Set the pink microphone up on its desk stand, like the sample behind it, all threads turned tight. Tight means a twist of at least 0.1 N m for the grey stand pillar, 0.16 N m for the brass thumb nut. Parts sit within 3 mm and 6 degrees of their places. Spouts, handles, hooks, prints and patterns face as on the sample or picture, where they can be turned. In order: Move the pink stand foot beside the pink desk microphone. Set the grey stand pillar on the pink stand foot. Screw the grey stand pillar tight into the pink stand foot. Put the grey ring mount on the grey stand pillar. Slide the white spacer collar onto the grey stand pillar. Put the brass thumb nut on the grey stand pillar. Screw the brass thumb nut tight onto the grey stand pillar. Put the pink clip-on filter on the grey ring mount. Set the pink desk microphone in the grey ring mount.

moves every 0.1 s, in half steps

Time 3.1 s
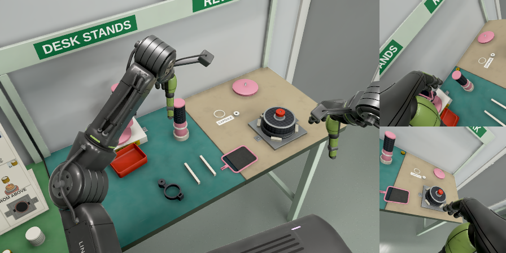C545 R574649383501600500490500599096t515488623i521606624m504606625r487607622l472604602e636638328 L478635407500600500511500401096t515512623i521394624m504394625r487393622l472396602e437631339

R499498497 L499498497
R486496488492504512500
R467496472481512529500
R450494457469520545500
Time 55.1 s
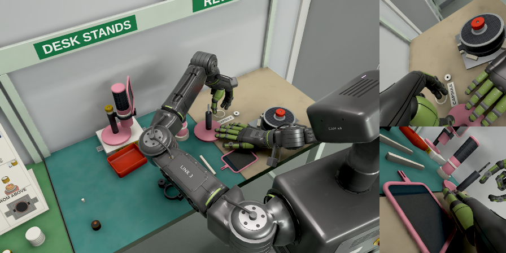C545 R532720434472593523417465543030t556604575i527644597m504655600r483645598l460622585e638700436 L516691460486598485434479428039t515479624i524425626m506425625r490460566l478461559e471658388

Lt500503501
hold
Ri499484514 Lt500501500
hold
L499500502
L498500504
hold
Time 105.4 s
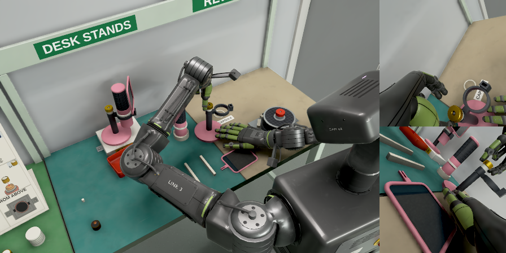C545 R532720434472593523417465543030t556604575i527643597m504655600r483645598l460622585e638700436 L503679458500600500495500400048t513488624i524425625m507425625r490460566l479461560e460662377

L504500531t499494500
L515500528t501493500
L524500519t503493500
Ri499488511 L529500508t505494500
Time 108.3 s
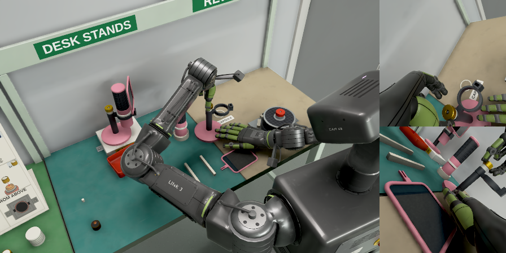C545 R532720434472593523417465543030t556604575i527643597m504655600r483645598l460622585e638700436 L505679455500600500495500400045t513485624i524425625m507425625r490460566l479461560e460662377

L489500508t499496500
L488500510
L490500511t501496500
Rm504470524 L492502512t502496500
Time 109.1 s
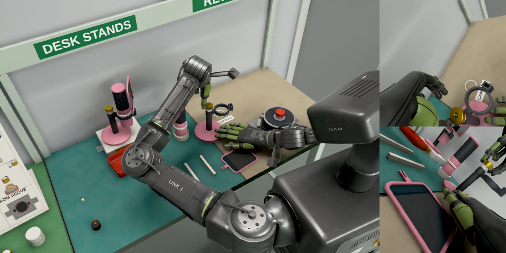C545 R532720434472593523417465543030t556604575i527643597m504655600r483645598l460622585e638700436 L502679458500600500495500400043t513483624i524425625m507425625r490460566l479461560e461662378

L502502514t503495500
L504500513t504495500
L506500514
L507500513
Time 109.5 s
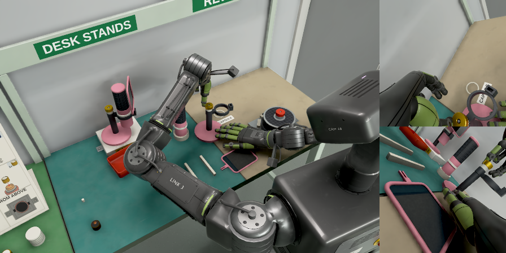C545 R532720434472593523417464543030t556604575i527643597m504655600r483645598l460622585e638700436 L503679461500600500495500400041t513481624i524425625m507425625r490460566l479461560e462662380

Rm505470524 L511500510t504497500
Ri500488512 L512500508t505499500
L512500508
L512502506t505502501
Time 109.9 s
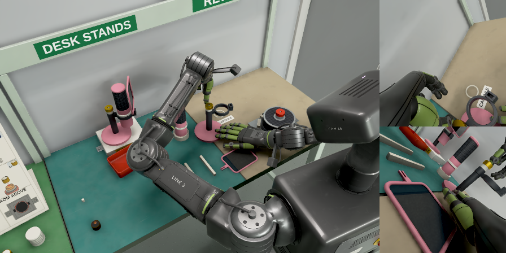C545 R532720434472593523417464543030t556604575i527644597m505655600r483645598l460622585e638700436 L505679463500600500495500400037t515477624i524425625m507425625r490460566l479461560e464662382

L513502502t504503501
L510500498t502504501
L510500498t500505500
Ri499487512m504470524 L511500496
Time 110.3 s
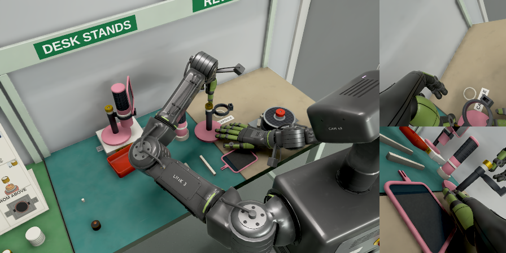C545 R532720434472593523417464543030t556604575i527644597m505655600r483645598l460622585e638700436 L507679463500600500495500400038t518478625i524425625m507425625r490460566l479461560e465662383

L509500496t499506500
Rm503470524 L508500493t499507500
L507500490
Ri498487512 L504502488t498508500
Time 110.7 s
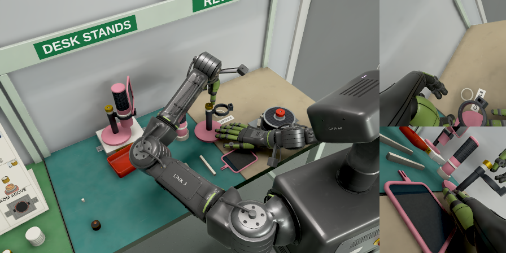C545 R532720434472593523417464543030t556604575i527643597m505655600r483645598l460622585e638700436 L510679462500600500495500400039t517479624i524425625m507425625r490460566l479461560e465662383

L501502489t498508500e493498492
L498500490t497506500e493496492
L497500487t496506500e493500492
L496502487e493504492
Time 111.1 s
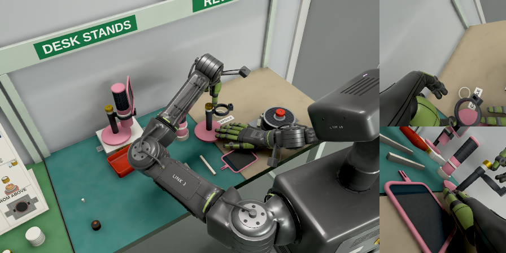C545 R532720434472593523417464543030t556604575i527643597m504655600r483645598l460622585e638699436 L511679459500600500495500400042t518482624i524425625m507425625r490460566l479461560e464661382

L493502487500500500500t495505500e493502492
L492500489e493498492
L489500490t495504500
L488500492t496501500
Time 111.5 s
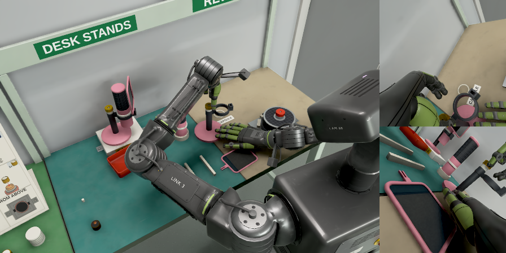C545 R532720434472593523417465543030t556604575i527643597m504655600r483645598l460622585e638700436 L510679457500600500495500400046t516485624i524425625m507425625r490460566l479461560e462662380

Ri499488512 L489500495
L487502495t496500500
L485502495t495500500
L484500496t495500500
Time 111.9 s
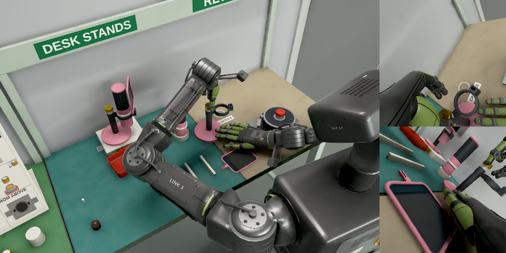C545 R532720434472593523417465543030t556604575i527644597m504655600r483645598l460622585e638700436 L508679455500600500495500400044t516484624i524425625m507425625r490460566l479461560e461662378

L482500500t495499500
L485500504
L487502504t499497500
L487502507t499496500
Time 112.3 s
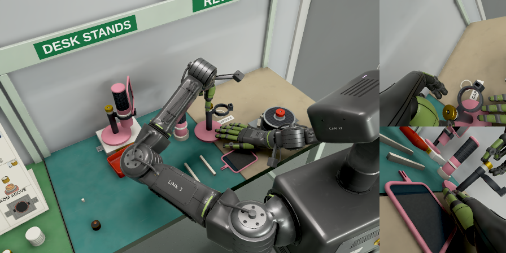C545 R532720434472593523417465543030t556604575i526644597m504655600r483645598l460622585e638700436 L505679455500600500495500400045t513485625i524425625m507425625r490460566l479461560e460662377

L488502510t500496500
L490500511t501495500
L492500512
L494500512t502496500
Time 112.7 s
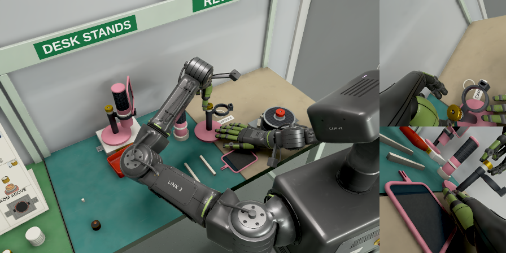C545 R532720434472593523417465543030t556604575i526644597m504655600r483645598l460622585e638700436 L503679456500600500495500400044t513484625i524425625m507425625r490460566l479461560e460662377

L495500513t502495500
L497500514
Ri500488511 L498500517t502493499
L500502518t502491499
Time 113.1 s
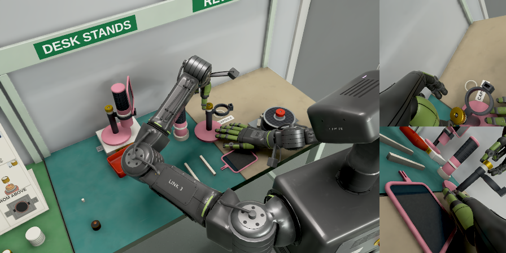C545 R532720434472593523417465543030t556604575i526644597m504655600r483645598l460622585e638700436 L502679458500600500495500400047t514487625i524425625m507425625r490460566l479461560e461662378

Rm505470524 L503502517t502489498
Ri500487512 L499500502t502487498
Lt503485498
Lt503486498
